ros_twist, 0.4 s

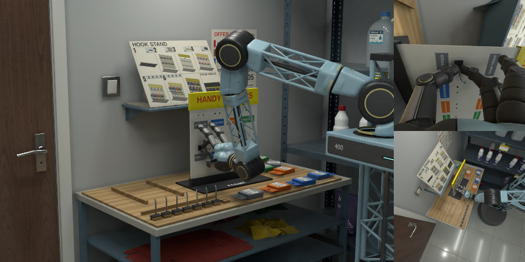R 254 -727 177, 10 -99 10, -1 10 99, 0, tips 0 -13 175, 30 94 176, 0 10 177, -30 95 177. Base. Camera 1482 1242 658, -51 -84 -17, -86 52 0

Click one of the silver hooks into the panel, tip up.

twist: {linear: {x: -0.009, y: 0.075, z: -0.002}, angular: {x: 0.00, y: 0.00, z: 0.00}}
gripper: {position: 0.000}
thumb: {thumb_x: 0.000, thumb_y: 0.000, thumb_z: 0.000}
index: {index_x: 0.000, index_y: 0.000, index_z: 0.000}
middle: {middle_x: 0.000, middle_y: 0.000, middle_z: 0.000}
ring: {ring_x: 0.000, ring_y: 0.000, ring_z: 0.000}
cmd_vel: {linear: {x: 0.001, y: 0.000}, angular: {z: -0.002}}
